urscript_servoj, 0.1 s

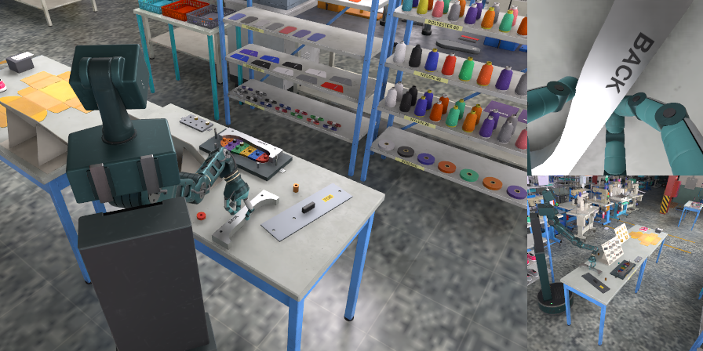R joints 33 45 39 -37 -98 -70, 463 -325 28, 0 0 -100, 80 60 0, 21, tips 0 -45 152, 5 3 150, -5 3 151. Torso joints 757. Base. Camera -771 -63 1204, 75 -22 -62, -29 -96 -1
servoj([0.5716, 0.7802, 0.6817, -0.6515, -1.7106, -1.2257])
rq_move(219)
set_thumb([0.000, -0.045, 0.152])
set_index([0.005, 0.003, 0.150])
set_middle([-0.005, 0.003, 0.151])
set_torso([0.757])
set_base([0.000, 0.000, 0.0000])

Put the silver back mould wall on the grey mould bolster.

servoj([0.5685, 0.7547, 0.8053, -0.6681, -1.7841, -1.2852])
rq_move(183)
set_thumb([0.000, 0.003, 0.128])
set_index([-0.036, -0.021, 0.099])
set_middle([0.037, -0.021, 0.097])
set_base([0.000, 0.000, 0.0003])
